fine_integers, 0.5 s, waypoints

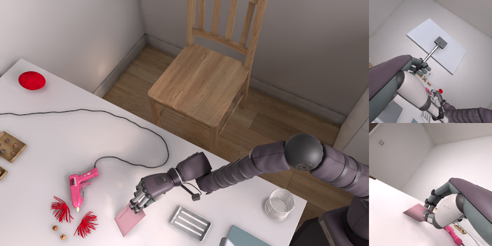R 805 -375 813, 74 19 -64, 62 16 77, 0, tips 15 33 139, 23 44 140, 6 45 141, -9 36 58, -23 35 52. L 475 71 1022, 10 -100 -1, -95 -9 -31, 114, tips 15 24 137, 21 -109 141, 4 -109 141, -13 -110 136, -28 -111 118. Camera 693 5 1921, -9 -51 -86, -97 25 -4
80497,-37493,81305,15109,19376,9046,0,1463,3309,13910,2333,4438,14031,639,4521,14056,-882,3637,5791,-2344,3538,5181,47469,7055,102150,11298,-14098,15040,11420,1504,2438,13741,2105,-10926,14062,398,-10931,14050,-1255,-10999,13594,-2802,-11109,11814

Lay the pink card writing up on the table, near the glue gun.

79872,-37706,80289,15393,19743,8611,140,1450,2936,13949,2362,4790,14066,675,4871,14059,-881,3645,5793,-2347,3540,5175,47479,7065,102142,11289,-14103,15046,11420,1503,2438,13741,2106,-10926,14062,398,-10931,14050,-1255,-10998,13595,-2802,-11108,11814
